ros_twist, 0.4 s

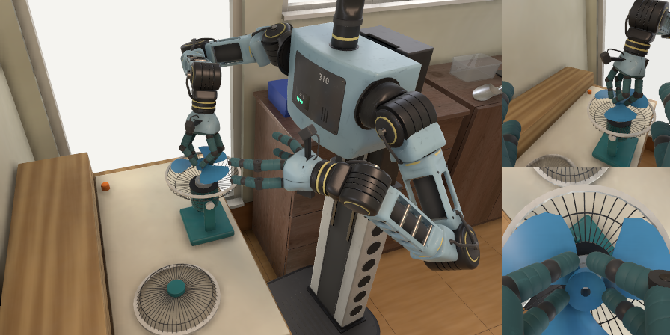R 381 -111 252, 20 19 -96, 70 -71 0, 5, tips 18 -13 127, 19 8 126, -19 21 131, -19 -22 130. L 361 158 425, 39 -91 -15, -92 -39 -4, 112, tips 19 66 131, 19 -66 131, -19 -66 131, -19 66 131. Base. Camera 692 728 883, -39 -71 -59, -88 47 2

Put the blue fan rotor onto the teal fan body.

right_twist: {linear: {x: -0.005, y: 0.002, z: -0.023}, angular: {x: -0.02, y: -0.01, z: 0.00}}
right_gripper: {position: 0.004}
right_thumb: {thumb_x: 0.000, thumb_y: 0.000, thumb_z: 0.000}
right_index: {index_x: 0.000, index_y: 0.000, index_z: 0.000}
right_middle: {middle_x: 0.000, middle_y: 0.000, middle_z: 0.000}
right_ring: {ring_x: 0.000, ring_y: 0.000, ring_z: 0.000}
left_twist: {linear: {x: 0.000, y: 0.000, z: 0.000}, angular: {x: 0.00, y: 0.00, z: 0.00}}
left_gripper: {position: 0.112}
left_thumb: {thumb_x: 0.000, thumb_y: 0.000, thumb_z: 0.000}
left_index: {index_x: 0.000, index_y: 0.000, index_z: 0.000}
left_middle: {middle_x: 0.000, middle_y: 0.000, middle_z: 0.000}
left_ring: {ring_x: 0.000, ring_y: 0.000, ring_z: 0.000}
cmd_vel: {linear: {x: 0.000, y: 0.000}, angular: {z: 0.000}}
